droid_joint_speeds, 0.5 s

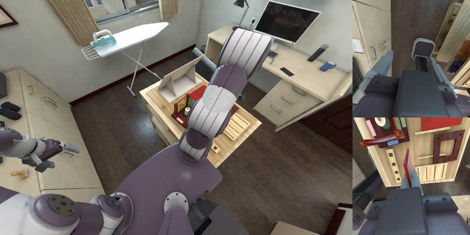R joints 71 8 24 106 2 42 -78, 176 -515 289, 3 0 -100, 8 -100 0, 7. L joints 17 11 17 109 0 44 -17, 392 290 302, 0 0 -100, 0 -100 0, 94. Torso joints 842. Base. Head -38 60. Camera -6 -42 851, 39 -31 -87, -61 -79 0

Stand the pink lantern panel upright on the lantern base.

[-0.67, -0.32, -0.03, 0.26, 0.02, 0.05, 0.63, 1.00, 0.00, 0.00, 0.00, 0.00, 0.00, 0.00, 0.00, 0.00, 0.000, 0.000, 0.000, 0.000, 0.00, 0.00]
